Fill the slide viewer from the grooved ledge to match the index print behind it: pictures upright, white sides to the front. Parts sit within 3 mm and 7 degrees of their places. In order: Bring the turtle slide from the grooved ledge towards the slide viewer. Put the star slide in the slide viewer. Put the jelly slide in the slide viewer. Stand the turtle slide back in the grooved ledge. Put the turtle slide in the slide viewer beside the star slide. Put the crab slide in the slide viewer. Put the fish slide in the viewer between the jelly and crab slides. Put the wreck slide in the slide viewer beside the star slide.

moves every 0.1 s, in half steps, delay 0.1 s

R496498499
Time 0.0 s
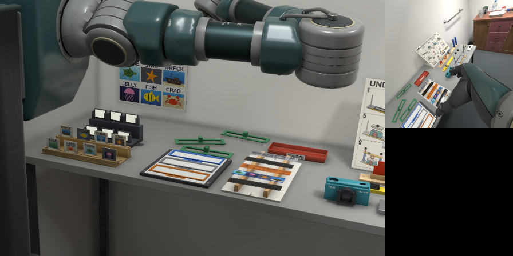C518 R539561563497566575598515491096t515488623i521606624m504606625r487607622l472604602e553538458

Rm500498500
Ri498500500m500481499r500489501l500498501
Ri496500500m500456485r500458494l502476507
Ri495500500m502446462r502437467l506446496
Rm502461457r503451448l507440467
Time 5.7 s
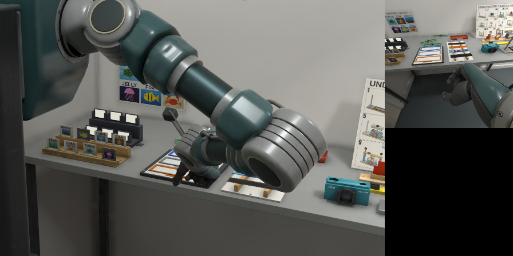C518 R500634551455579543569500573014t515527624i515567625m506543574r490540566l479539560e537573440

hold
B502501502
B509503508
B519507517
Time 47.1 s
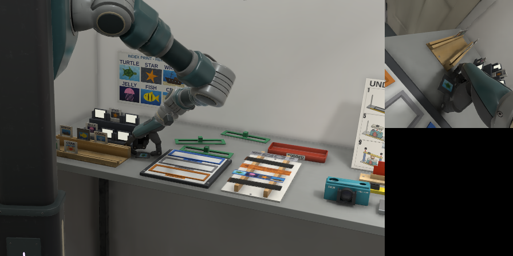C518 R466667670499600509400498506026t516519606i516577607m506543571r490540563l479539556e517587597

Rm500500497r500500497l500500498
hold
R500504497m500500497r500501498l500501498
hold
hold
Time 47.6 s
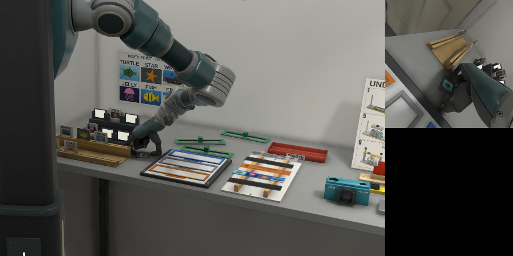C518 R466667670499600509400498506026t516519606i516577607m506543566r490541559l479540553e517587597

R500502497m500501499r500501499l500501499
hold
R500500497
R500498497
hold
R498496499
R497494498
R497490498
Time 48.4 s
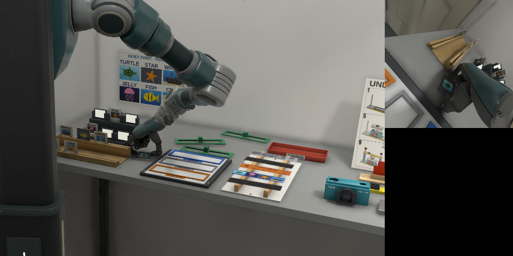C518 R467667670499600509400499506027t516519606i516577607m506544564r490542558l478541552e517587597

R498488499
R498488499
hold
hold
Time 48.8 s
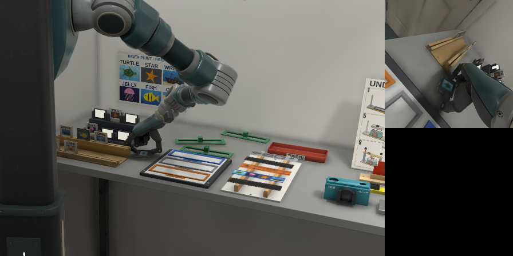C518 R467665670499600509400499506027t516519606i516577607m506544564r490542558l478541552e518586597

R498498499
hold
R498496499
R497492498500502500500
R497488498500504500500
R498490499500506500500
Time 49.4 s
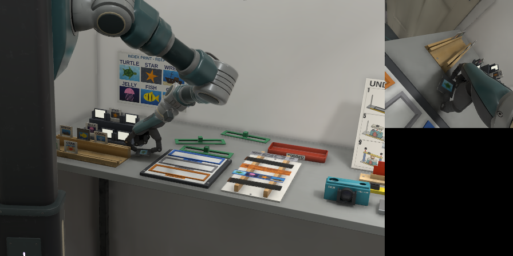C518 R466664670499600509400498507027t516519606i516577607m506544564r490542558l478541552e518586596

R498494499500508500500
R498496499500510500500
R500496497500510500500
R500498497500510500500
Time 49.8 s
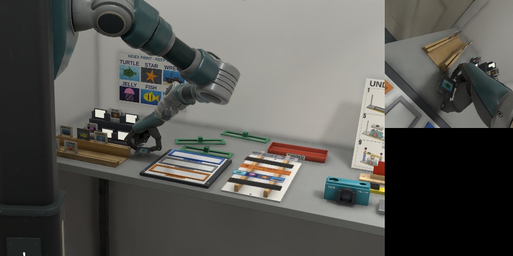C518 R467663670499600508401498513027t516519606i516577607m506544564r490542558l478541552e520585595

R497498498500510500500
R496496499501510498500
R498496499500508500500
R500498497500508500500
